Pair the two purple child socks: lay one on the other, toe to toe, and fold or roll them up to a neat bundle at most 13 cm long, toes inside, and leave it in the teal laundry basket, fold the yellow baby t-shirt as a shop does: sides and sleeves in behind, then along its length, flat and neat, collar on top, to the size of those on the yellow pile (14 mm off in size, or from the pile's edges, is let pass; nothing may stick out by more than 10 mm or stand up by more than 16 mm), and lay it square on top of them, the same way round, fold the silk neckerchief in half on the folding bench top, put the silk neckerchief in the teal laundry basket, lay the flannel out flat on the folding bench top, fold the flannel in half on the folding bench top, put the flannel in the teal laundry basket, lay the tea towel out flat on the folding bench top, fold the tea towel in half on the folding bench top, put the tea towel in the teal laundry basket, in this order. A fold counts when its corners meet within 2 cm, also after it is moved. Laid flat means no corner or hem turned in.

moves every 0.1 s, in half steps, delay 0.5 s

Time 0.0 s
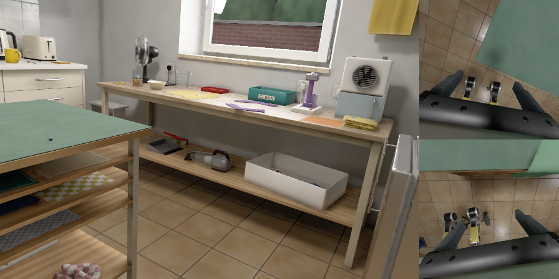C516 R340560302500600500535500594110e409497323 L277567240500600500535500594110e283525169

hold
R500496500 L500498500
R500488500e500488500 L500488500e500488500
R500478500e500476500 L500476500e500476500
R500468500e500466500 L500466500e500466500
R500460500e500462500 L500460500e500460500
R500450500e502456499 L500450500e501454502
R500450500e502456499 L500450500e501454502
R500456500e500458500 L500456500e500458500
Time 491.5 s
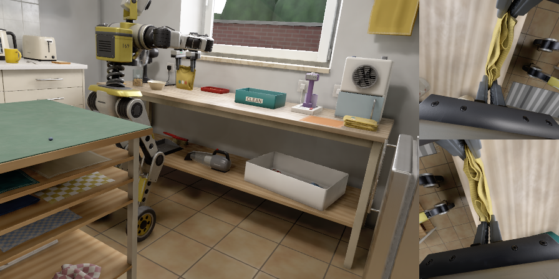C516 R476537791504600506553493584006e494493719 L450537807504600505446506416007e376488796

hold
hold
hold
hold
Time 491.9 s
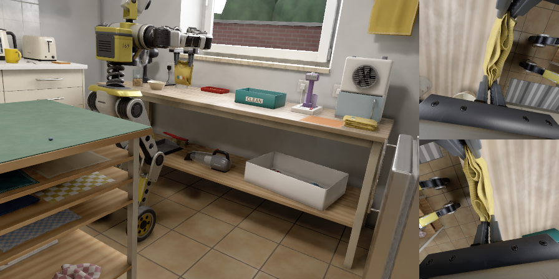C516 R471531789502600503557496582006e493490721 L446531807502600503443504418007e374485797

hold
hold
hold
hold
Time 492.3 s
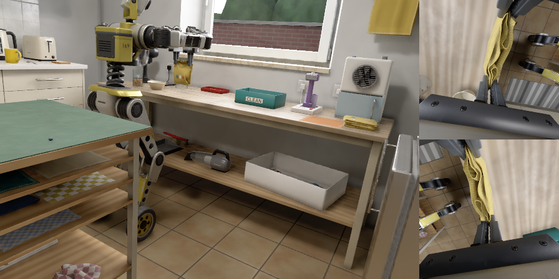C516 R471531789502600503557496582006e493490721 L446531807502600503443504418007e374485797

hold
hold
hold
hold
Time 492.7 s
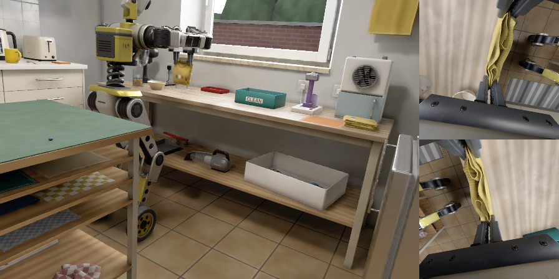C516 R471531789502600503557496582006e493490721 L446531807502600503443504418007e374485797

hold
hold
hold
hold
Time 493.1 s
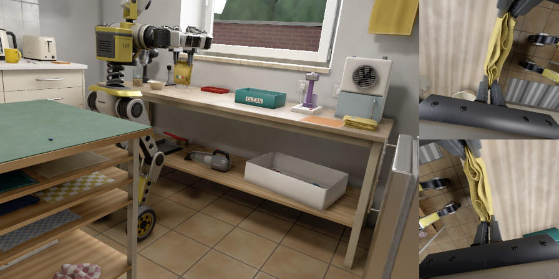C516 R471531789502600503557496582006e493490721 L446531807502600503443504418007e374485797

hold
hold
hold
hold
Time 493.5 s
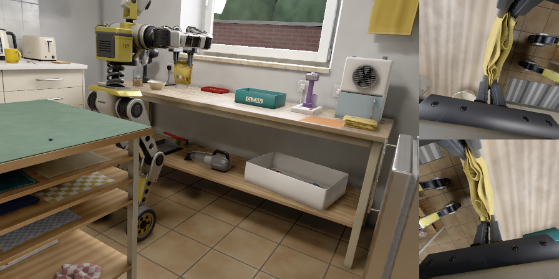C516 R471531789502600503557496582006e493490721 L446531807502600503443504418007e374485797

hold
hold
R485498497498506501500e497492503 L488498502500506500500
R468498496498510501500 L474498504498510501500
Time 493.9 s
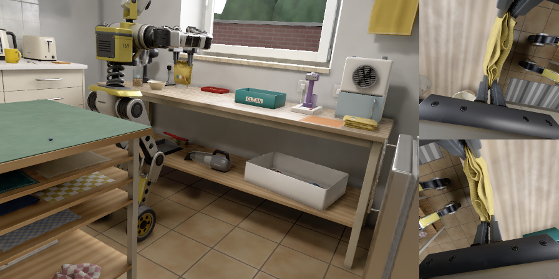C516 R471531789502600503557496582006e493490721 L446531807502600503443504418007e374485797

R451496495500514500500 L460496505498514501500
R441498492498516501500 L453498506498516501500
R434496490498520501500 L447496506498520501500
R426496490498522501500 L441496505498522501500
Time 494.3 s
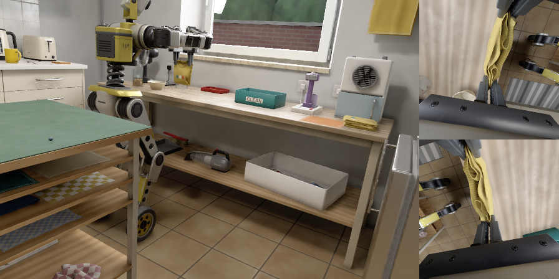C516 R471531789502600503558496582006e493490721 L446531807502600503442504418007e373485798

R422498488498522501500 L439496505498522501500
R422498488498522501500 L437498503498522501500
R420498486498522501500 L438500501498522501500
R416500482498522501500e466494521 L436500496498522501500
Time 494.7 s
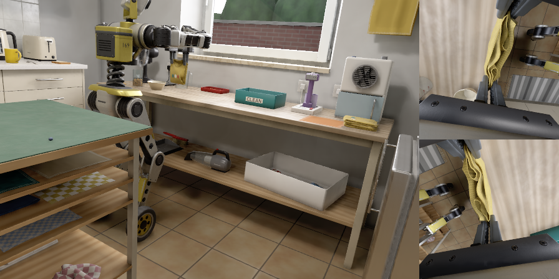C516 R460530788502600502566497575006e489490724 L437530808502600502434503425007e363485800

R411500481500524503500e466482521 L434500493498524501500e438500498
R408498478500526503500e463476521 L430498491498526501500
R407496477500526503500e458480522 L428496490498524501500
R407502477498524501500e451496523 L429504487500524503500
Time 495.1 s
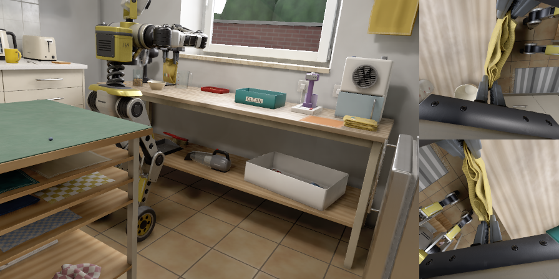C516 R443529785502600501578498563006e483490729 L424530809502600502422502437007e350486802

R408502478498524501500e446496523 L433502489500524503500
R414500479498522501500 L437498488498522501500
R435498482501518502500 L450498490498518501500
R456498488501512502500 L465500493498512501500
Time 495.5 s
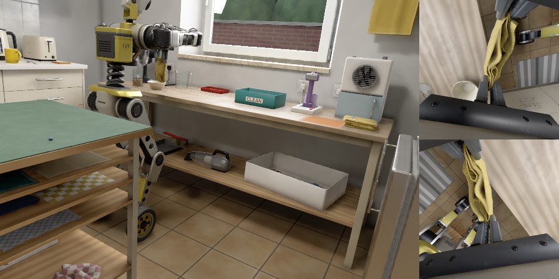C516 R424529781501600501588499548006e475486733 L409529807501600501412502452007e335486801

R479500494498506501500 L483500496
R493500498
R500500500500502500500
hold
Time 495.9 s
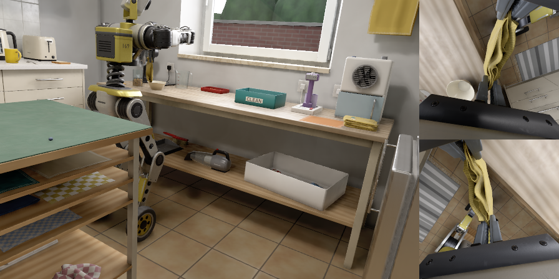C516 R405529776500600500594500533006e464485738 L395529805501600500405501467007e323488798

hold
hold
hold
B501500503
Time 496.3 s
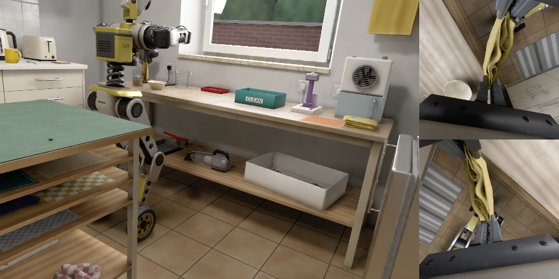C516 R401529775500600500596500529006e462485738 L392529804500600500404500471007e321488797

B501500509
B500500516
B500500522
B500500528
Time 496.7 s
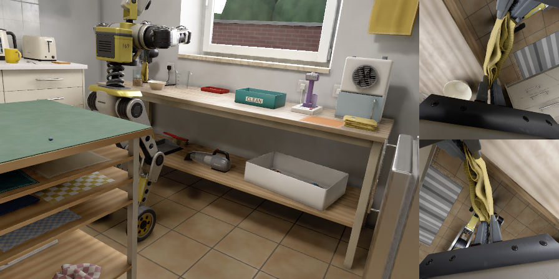C516 R401529775500600500596500529006e462485738 L392529804500600500404500471007e321488797

B500500534
R497500500 B500500540
L497500500 B500500546
B500500551
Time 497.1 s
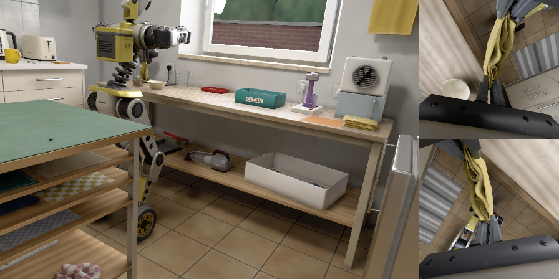C516 R397529776500600500595500533006e460485742 L387529804500600500406500467007e317488794

B500500556
R500500500500498500500 B500500561
B500500565
B500500569
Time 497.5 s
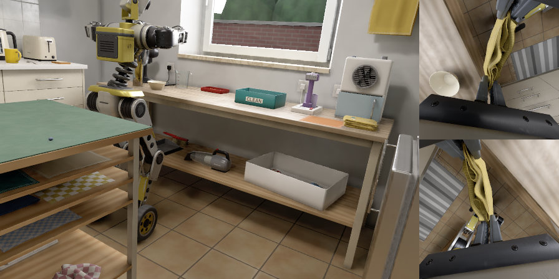C516 R388529776500600500591500542006e452485750 L375529804500600500410500457007e304488785

B500500573
L499500498 B500500577
B500500579
B500500581
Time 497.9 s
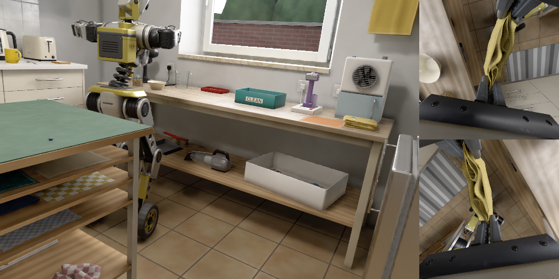C516 R372529775500600500582500557006e440485760 L355530800500600500418500443007e288488769

B500500583
B500500584
R499500498 B500500585
B500500585
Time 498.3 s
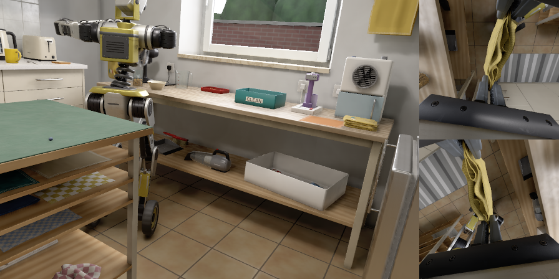C516 R353529770500600500567500574005e422485770 L331530790500600500433500426007e272488744

B500500586
B500500585
B500500584
B500500582
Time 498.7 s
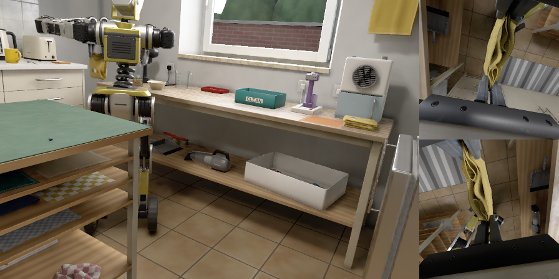C516 R334529758500600500546500589005e400485776 L307530772500600500453500412007e261488713

B500500580
B500500577
B500500574
B500500571
